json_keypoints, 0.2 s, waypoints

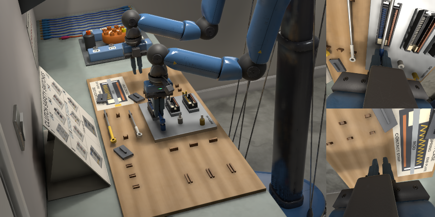R 478 -239 94, 0 0 -100, 100 -4 0, 14. L 473 90 69, 8 0 -100, -100 0 -8, 8. Base. Camera 754 1454 890, -19 -84 -50, -96 26 -8
{"right": {"points": [477.9, -239.4, 213.8, 461.0, -238.4, 93.8, 494.8, -239.8, 93.8]}, "left": {"points": [463.7, 90.7, 188.2, 459.4, 90.4, 67.4, 487.6, 90.5, 69.7]}, "base": [0.0, 0.0, 0.000]}

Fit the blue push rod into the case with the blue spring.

{"right": {"points": [477.9, -239.4, 213.9, 460.9, -238.4, 93.9, 494.8, -239.8, 93.9]}, "left": {"points": [464.0, 90.7, 182.9, 463.7, 90.4, 62.4, 483.6, 90.4, 64.1]}, "base": [0.1, 0.1, 0.000]}
